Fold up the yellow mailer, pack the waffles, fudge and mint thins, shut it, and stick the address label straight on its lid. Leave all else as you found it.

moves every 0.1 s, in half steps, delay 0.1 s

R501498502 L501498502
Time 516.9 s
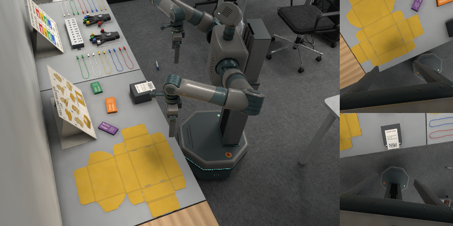C548 R519787618500600500491500600128e491735697 L512791488500600500491500600128e596734476

R501494502 L503494503
R501484502e499488498 L503482503e496486501
R503468503e499472498 L503466503e496468499
R503450503e499454498 L501448502e496450501
R503434503e500442498 L501434502e495438503
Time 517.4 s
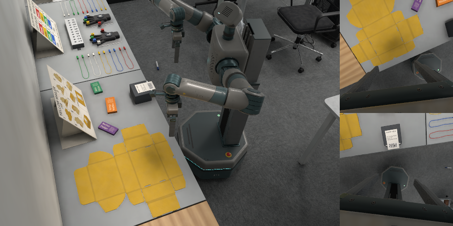C548 R519784618500600500491500600128e491731697 L512788488500600500491500600128e596730477

R501428502e502438499 L501428502e495434503
R501430502e500438498 L501430502e495436503
R501436502e500440498 L503434503e496438501
R503440503e499444498 L503438503e496440499
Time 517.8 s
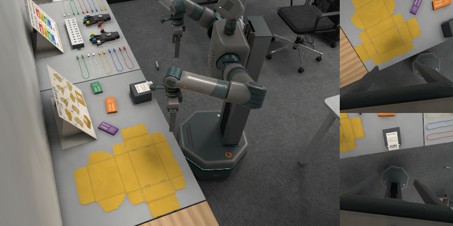C548 R519774618500600500491500600128e491722697 L512778488500600500491500600128e596720477

R501440502e499442498 L503438503e498440501
R503442503e499444498 L501440502e496442499
R501440502e499444498 L501438502e496440501
R503440503e499444498 L501440502e496442501
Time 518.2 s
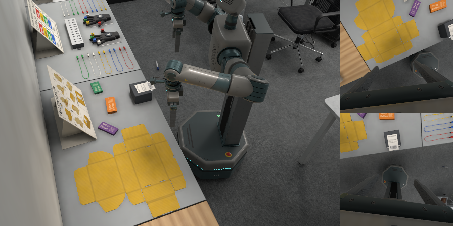C548 R519765618500600500491500600128e491713697 L512769488500600500491500600128e596711477

R501442502e499446498 L502442500e496442501
R503450503e496450499 L503448503e497448497
R501464502e496460499 L503462503e497458497
L503478503
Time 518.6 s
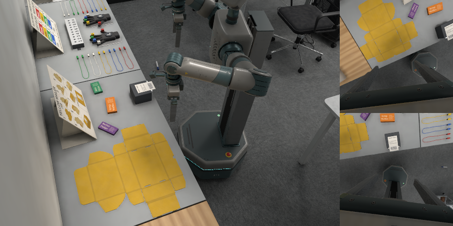C548 R519756618500600500491500600128e491704697 L512760488500600500491500600128e596703477

R501490502
hold
hold
hold
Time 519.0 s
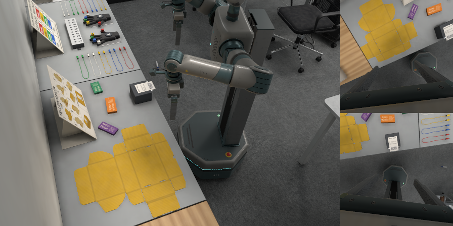C548 R519755618500600500491500600128e491703697 L512759488500600500491500600128e596702476

R503498503
hold
B500501501
B500507503
B500515506
B499524509
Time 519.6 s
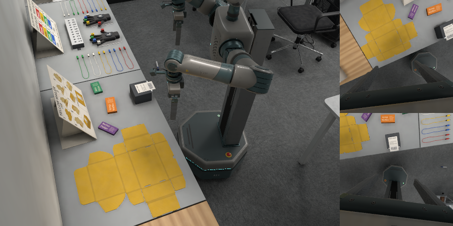C548 R519755617500600500491500600128e490703693 L513758486500600500491500600128e598702474

B499532512
B498540515
B498546518
B498552521
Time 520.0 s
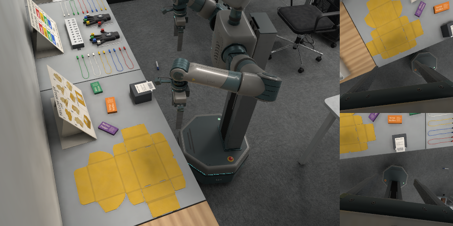C548 R522755600500600500487500599128e490703673 L520759469500600500487500599128e606702458

B498557523
B498562524
L502498500 B497564525
B497566526
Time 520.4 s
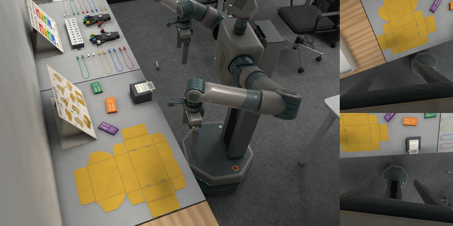C548 R527755570500600500481500598128e491703640 L534759439500600500481500598128e621702434

B497567527
B497567527
B497566526
B497563525
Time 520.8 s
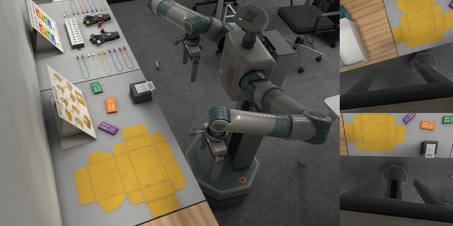C548 R537755537500600500473500596128e495703604 L554759407500600500473500596128e641702408

B497559523
B498554522
B498549519
B499542517
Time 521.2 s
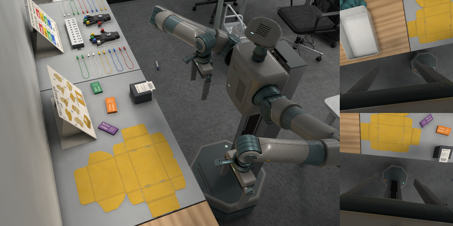C548 R547755509500600500467500594128e500703575 L572759380500600501467499594128e658701388

B499535514
B499527511
B499519507
B500510504
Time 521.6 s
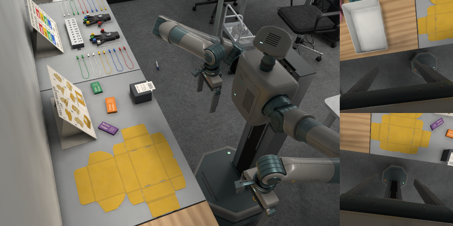C548 R553755493500600501463499593128e503703560 L583759365500600501463499593128e667701378

hold
hold
hold
hold
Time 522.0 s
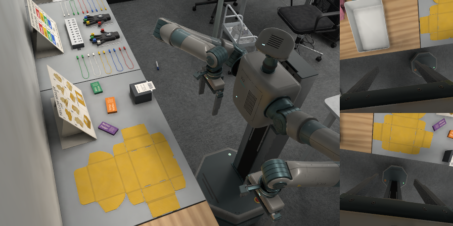C548 R553755492500600500463500593128e503703558 L584759365500600500463500593128e668701378

hold
hold
hold
L503498503
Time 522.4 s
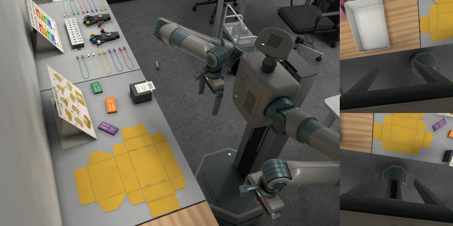C548 R554755491500600500463500593128e504703558 L584759364500600501463500593128e668702377

L510502500500498500500
L518508494500496500500
L523516489500494498500e513514497
L529522484500494498500e516516496
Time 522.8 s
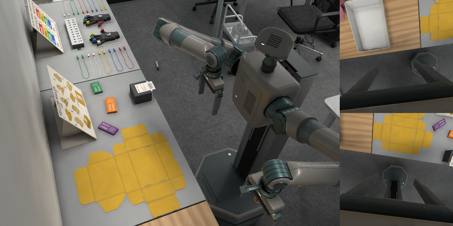C548 R553755491500600500463500593128e504703558 L586760363500600501462500593128e669703377

L533526482500492498500e517518496
L538530481502492499500e524528494
L544538480503490497500e527534492
L546544481503490497500
